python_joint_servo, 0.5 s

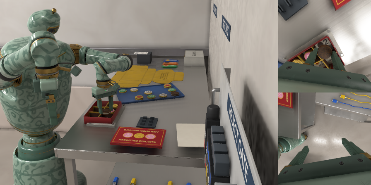R joints 128 31 -87 25 146 -150 10, 641 -438 269, 0 1 -100, 71 -70 -1, 110. L joints 100 16 -79 100 -138 124 15, 489 21 68, 0 0 -100, -42 -91 0, 46. Torso joints 182. Base. Camera 1315 -1041 651, -48 80 -35, 86 50 -3
right.servo_j([2.239, 0.547, -1.511, 0.441, 2.557, -2.613, 0.167])
right.gripper.move(0.110)
left.servo_j([1.743, 0.279, -1.383, 1.751, -2.409, 2.165, 0.267])
left.gripper.move(0.046)
torso.move(0.182)
base.move(0.000, 0.000, 0.000)

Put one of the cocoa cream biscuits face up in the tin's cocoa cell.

right.servo_j([2.239, 0.548, -1.511, 0.442, 2.557, -2.613, 0.168])
left.servo_j([1.662, 0.285, -1.420, 1.748, -2.452, 2.091, 0.295])
left.gripper.move(0.044)
